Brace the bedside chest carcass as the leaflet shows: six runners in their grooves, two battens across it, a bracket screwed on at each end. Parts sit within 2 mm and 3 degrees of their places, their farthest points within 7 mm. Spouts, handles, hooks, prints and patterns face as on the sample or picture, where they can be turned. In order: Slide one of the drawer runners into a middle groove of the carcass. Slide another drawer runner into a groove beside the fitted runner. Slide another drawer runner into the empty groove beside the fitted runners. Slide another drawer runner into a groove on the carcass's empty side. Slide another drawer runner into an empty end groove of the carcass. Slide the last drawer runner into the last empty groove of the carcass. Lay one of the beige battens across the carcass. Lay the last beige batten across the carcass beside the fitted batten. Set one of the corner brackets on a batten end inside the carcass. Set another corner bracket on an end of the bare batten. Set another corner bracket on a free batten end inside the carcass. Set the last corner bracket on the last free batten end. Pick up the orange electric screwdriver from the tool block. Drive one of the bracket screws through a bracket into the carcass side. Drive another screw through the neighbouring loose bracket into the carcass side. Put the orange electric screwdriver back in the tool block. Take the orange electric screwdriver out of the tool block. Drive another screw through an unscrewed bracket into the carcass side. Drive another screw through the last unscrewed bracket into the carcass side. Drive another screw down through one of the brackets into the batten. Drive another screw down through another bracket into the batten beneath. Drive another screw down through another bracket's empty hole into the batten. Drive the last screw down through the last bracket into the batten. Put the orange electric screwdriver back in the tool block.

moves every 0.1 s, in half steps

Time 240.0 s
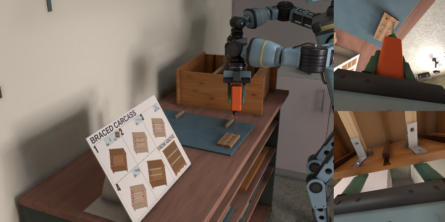C521 R600646831501600501408501540110e672580854 L569645638495593464598498482042e632592611

hold
L500502498
hold
hold
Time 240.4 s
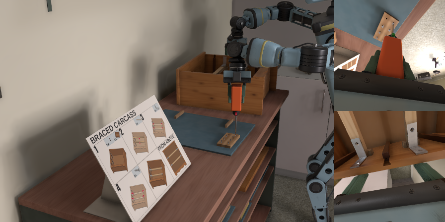C521 R600646831501600501408501540110e672580854 L569645638495593464598498482042e632592611

hold
hold
L500504498
hold
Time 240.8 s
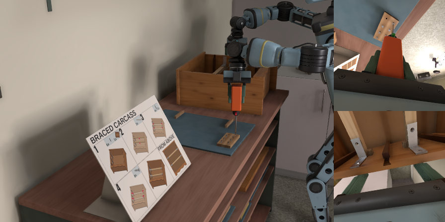C521 R600646831501600501408501540110e672580854 L569645638495593464598498482042e632592611

L500506498
hold
hold
hold
